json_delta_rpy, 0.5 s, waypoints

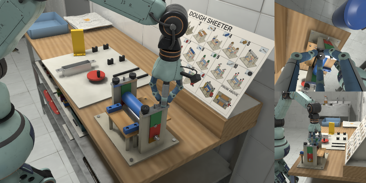R 438 -366 204, -1 1 -100, -98 20 1, 20, tips 0 -16 146, 16 10 146, -17 8 146. Base. Camera 16 -847 660, 46 69 -56, 84 -54 2

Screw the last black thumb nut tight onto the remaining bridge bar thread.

{"arm": {"position": {"x": -0.2, "y": -1.1, "z": 0.0}, "rotation": {"roll": -0.6, "pitch": 0.0, "yaw": -16.3}, "grip": 0.16, "thumb": {"thumb_x": 0.0, "thumb_y": -1.9, "thumb_z": -0.1}, "index": {"index_x": 2.5, "index_y": 1.0, "index_z": 0.2}, "middle": {"middle_x": -1.7, "middle_y": 1.9, "middle_z": 0.1}}, "base": {"forward": 0.0, "left": 0.2, "turn_left": 0.0}}
